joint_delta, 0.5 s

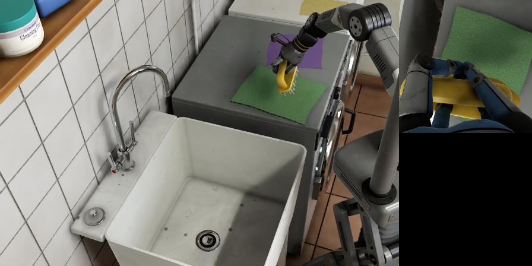R joints 0 55 74 44 41 46, 566 104 994, 29 46 -84, 26 -88 -39, 6, tips 0 -12 115, 2 0 126, 0 7 123, -5 0 121. Torso joints 330. Camera -676 839 2127, 67 -23 -71, -39 -92 -7

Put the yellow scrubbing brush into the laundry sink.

R456464570518471486494t500510494i451500444m500446447r542500455
